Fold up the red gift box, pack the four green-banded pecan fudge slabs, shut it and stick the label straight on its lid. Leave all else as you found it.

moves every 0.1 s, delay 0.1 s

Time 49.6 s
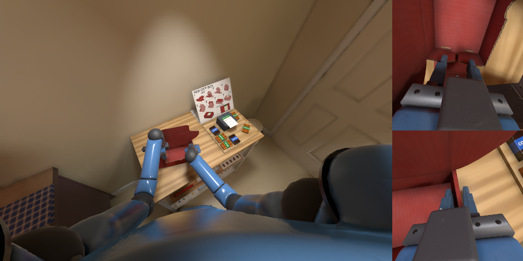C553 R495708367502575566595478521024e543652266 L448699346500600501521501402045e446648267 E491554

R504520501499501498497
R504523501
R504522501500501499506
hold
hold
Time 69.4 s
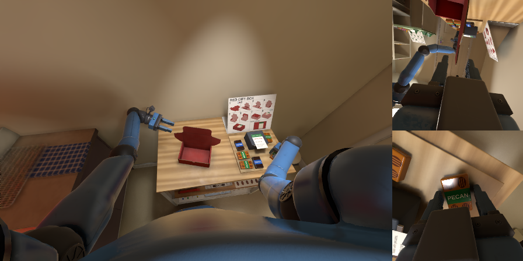C554 R639711350512599512570500428068e578643284 L465658371592534483518500598040e428619306 E491554

hold
hold
hold
R500500500500500500460
R500500499500500500460
R500500499500500500460
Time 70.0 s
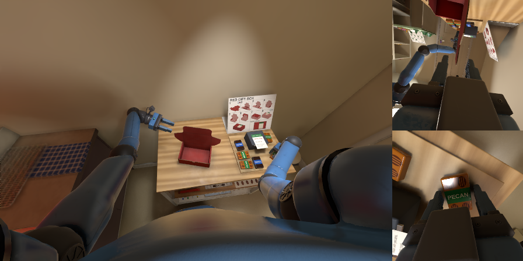C554 R639711350512598512570500428068e578643284 L465658371592534483518500598040e428618306 E491554

hold
R500499500
R500499500500500500460
R500499500500500500490
R500499500500500500490
R500487500500500500490
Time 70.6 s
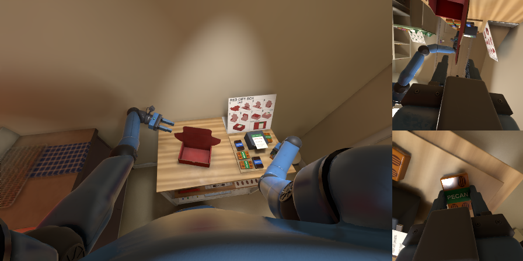C554 R639711349512599512570500428051e578643284 L465658371592534483518500598040e428618306 E491554

R500465500
R495452499
R486452498500498500500
R472465497500496500500
R457484496500494500500
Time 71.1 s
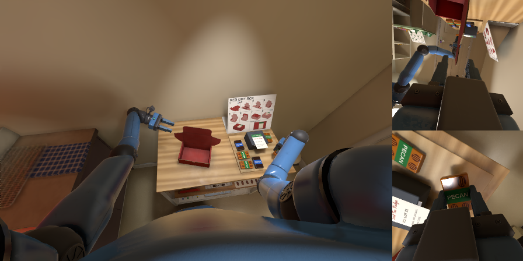C554 R637693349513598512571500429051e576645283 L465658371592534483518500598040e428618306 E491554

R448498495500493501500
R445502495500493501500
R445502495499493500500
R446502495499493500500
R446502495500492501500
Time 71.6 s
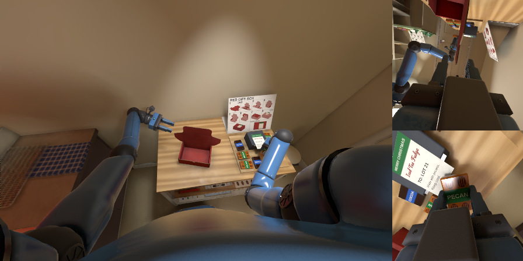C554 R610690347511598513579499438051e562650273 L465658371592534483518500598040e429618306 E491554

R445502495500492501500
R445502495500493501500
R445502495500493501500
R445501495500493501500
R446501495501493500500
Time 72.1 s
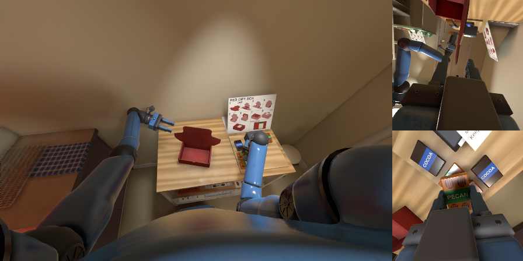C554 R580691344509599514586499450051e553652261 L465658371592534483518500598040e428618306 E491554

R446502495501492500500
R445502495500492501500
R445502496500493501500
R445502498500493501500
R445501503500493501500
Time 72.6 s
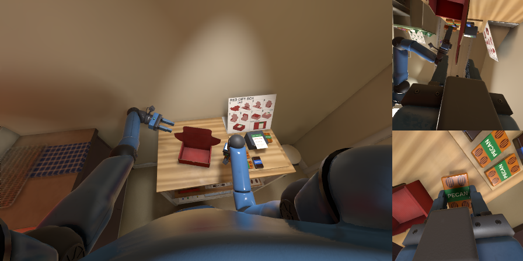C554 R550692341508598516592499462051e552653254 L465658371592534483518500598040e428618306 E491554

R446501508500494501500
R446501511500494501500
R446500512500494501500
R446500513500494501500
R445501513500494501500
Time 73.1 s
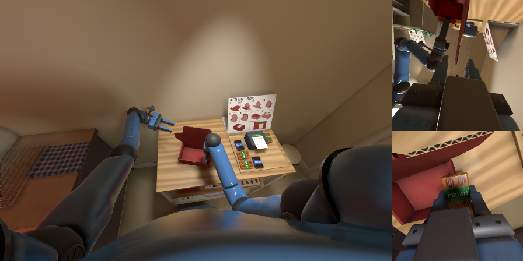C554 R521693345505598517596499473051e548652263 L465658371592534483518500598040e428619306 E491554

R445501512500494501500
R446502512500494501500
R456514510500495501500
R473533506
R487543503
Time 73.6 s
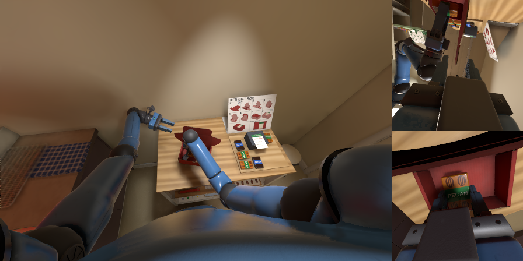C554 R493696351503598517599500483051e537649276 L465658371592534483518500598040e429619306 E491554

R496541501
R500528500
R501513499500499500500
hold
hold
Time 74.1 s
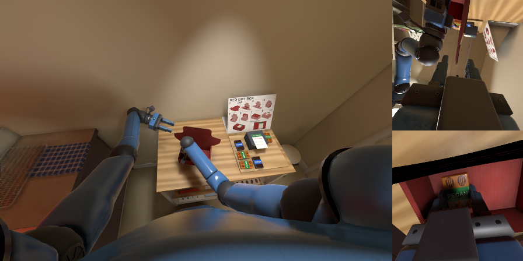C553 R489712353503598517599500484051e534648278 L465658372592534483518500598040e428619306 E491554

R501506499
R501506499500500500511
hold
hold
L500500501
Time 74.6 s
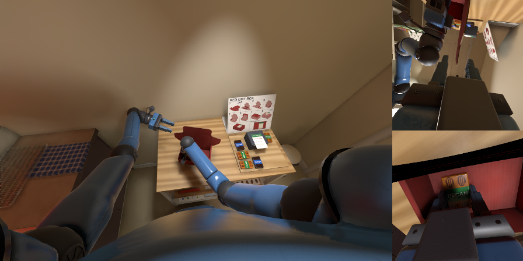C553 R489712353503598517599500484054e535648278 L465658372592534483518500598040e428618306 E491554

hold
hold
R500487500
R500465500
R507455498
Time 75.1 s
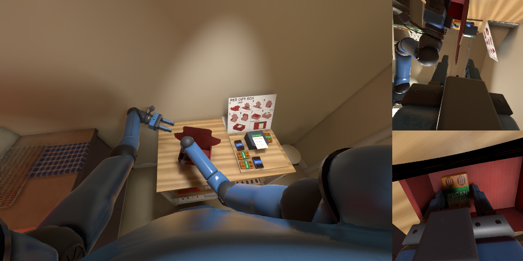C554 R490709352503598517599500484062e535648277 L465658371592534483518500598040e429618306 E491554

R520460495501500500500
R534473493502499499500
R546488490502499499500
R553497488502499499500
R554499488503499499500
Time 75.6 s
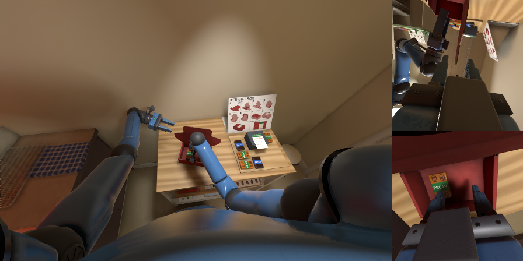C554 R506694349503598520599500486062e542651270 L465658371592534483518500598040e429618306 E491554

R553499488503499499500
R553499488503499499500
R553499490503499499500
R554499493503499499500
R553499501503499499500
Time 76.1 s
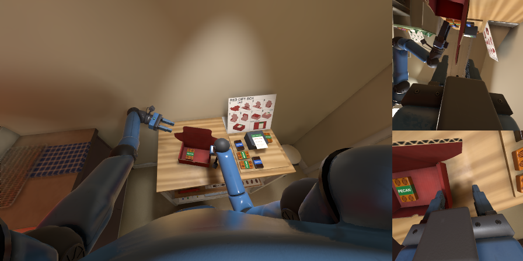C554 R535693343502597526599501488062e552653253 L465658372592534483518500598040e429618306 E491554

R551498513504499499500
R550498521504499499500
R550498524503499499500
R549498525503499499500
R549497525504499499500
